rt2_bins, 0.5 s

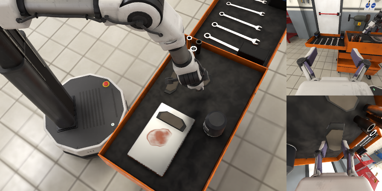R 622 -326 873, 33 31 -89, 10 93 36, 45. L 463 328 996, 78 -63 -7, -63 -78 -2, 96. Camera 384 -814 1774, 1 47 -88, 97 -21 -10

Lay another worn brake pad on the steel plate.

0 72 80 131 141 124 57 160 128 128 128 128 128 128 0
